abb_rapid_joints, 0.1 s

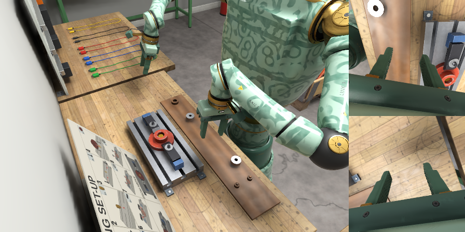R joints 53 71 -65 129 84 -97 -80, 392 -321 128, 30 -6 -95, -22 -98 0, 59. L joints 55 39 -66 127 105 -130 19, 359 146 125, 10 -1 -99, 96 -24 10, 50. Torso joints 423. Base. Camera 694 545 688, -33 -65 -69, -88 48 -3
T_ROB_R: MoveAbsJ [52.7,71.3,-65.1,129.3,84.3,-96.5,-80.4], vmax, fine, tool0;
T_ROB_R: g_MoveTo 58.7;
T_ROB_L: MoveAbsJ [54.6,38.8,-65.8,126.6,105.4,-129.9,19.2], vmax, fine, tool0;
T_ROB_L: g_MoveTo 50.5;
Set_torso [423.3];
Set_base [0.0,0.0,0.0];

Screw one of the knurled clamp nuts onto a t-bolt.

T_ROB_R: MoveAbsJ [52.8,71.3,-65.1,129.4,84.3,-96.6,-80.3], vmax, fine, tool0;
T_ROB_L: MoveAbsJ [52.8,46.1,-65.4,131.1,107.1,-127.6,34.9], vmax, fine, tool0;
Set_base [0.0,-0.1,0.0];
